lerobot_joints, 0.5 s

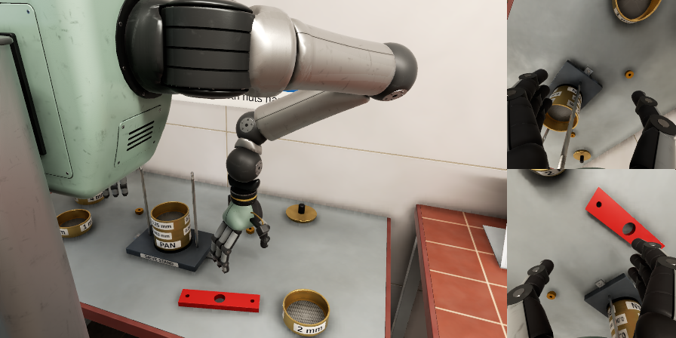R joints 82 42 -125 130 -60 -29 28, 300 -193 104, 0 1 -100, -81 59 1, 109, tips 0 -64 145, 23 62 147, 0 62 147, -23 62 147. L joints 102 43 -125 134 -65 -11 30, 357 202 200, 0 0 -100, 83 57 0, 116, tips 0 68 145, 23 -66 147, 0 -66 146, -23 -66 147. Torso joints 861. Base. Camera -329 -433 650, 85 29 -43, 33 -94 1
{"right_j1.pos": 82.3, "right_j2.pos": 42.1, "right_j3.pos": -125.0, "right_j4.pos": 130.0, "right_j5.pos": -59.9, "right_j6.pos": -29.3, "right_j7.pos": 27.5, "right_grip.pos": 86, "right_thumb_x.pos": 0.0, "right_thumb_y.pos": -64.1, "right_thumb_z.pos": 144.7, "right_index_x.pos": 23.0, "right_index_y.pos": 61.8, "right_index_z.pos": 146.9, "right_middle_x.pos": 0.0, "right_middle_y.pos": 62.4, "right_middle_z.pos": 146.7, "right_ring_x.pos": -23.0, "right_ring_y.pos": 61.9, "right_ring_z.pos": 146.9, "left_j1.pos": 102.3, "left_j2.pos": 42.9, "left_j3.pos": -124.9, "left_j4.pos": 133.6, "left_j5.pos": -64.5, "left_j6.pos": -11.2, "left_j7.pos": 29.9, "left_grip.pos": 92, "left_thumb_x.pos": 0.0, "left_thumb_y.pos": 67.8, "left_thumb_z.pos": 144.7, "left_index_x.pos": 23.0, "left_index_y.pos": -66.2, "left_index_z.pos": 146.5, "left_middle_x.pos": 0.0, "left_middle_y.pos": -66.4, "left_middle_z.pos": 146.2, "left_ring_x.pos": -23.0, "left_ring_y.pos": -66.0, "left_ring_z.pos": 146.6, "t1.pos": 860.7, "forward.pos": 0.0, "left.pos": 0.0, "turn_left.pos": 0.0}

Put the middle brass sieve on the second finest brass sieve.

{"right_j1.pos": 82.2, "right_j2.pos": 42.2, "right_j3.pos": -124.9, "right_j4.pos": 130.0, "right_j5.pos": -60.1, "right_j6.pos": -29.3, "right_j7.pos": 27.5, "right_grip.pos": 87, "right_thumb_x.pos": 0.0, "right_thumb_y.pos": -64.4, "right_thumb_z.pos": 144.6, "right_index_x.pos": 23.0, "right_index_y.pos": 61.5, "right_index_z.pos": 146.7, "right_middle_x.pos": 0.0, "right_middle_y.pos": 62.3, "right_middle_z.pos": 146.7, "right_ring_x.pos": -23.0, "right_ring_y.pos": 61.6, "right_ring_z.pos": 146.8, "left_j1.pos": 93.5, "left_j2.pos": 66.9, "left_j3.pos": -123.7, "left_j4.pos": 128.3, "left_j5.pos": -65.2, "left_j6.pos": -17.5, "left_j7.pos": 1.7, "left_grip.pos": 92, "left_thumb_x.pos": 0.0, "left_thumb_y.pos": 67.6, "left_thumb_z.pos": 144.8, "left_index_x.pos": 23.0, "left_index_y.pos": -65.9, "left_index_z.pos": 146.6, "left_middle_x.pos": 0.0, "left_middle_y.pos": -65.9, "left_middle_z.pos": 146.3, "left_ring_x.pos": -23.0, "left_ring_y.pos": -65.9, "left_ring_z.pos": 146.7, "t1.pos": 860.6, "forward.pos": 0.1, "left.pos": -0.1, "turn_left.pos": 0.0}
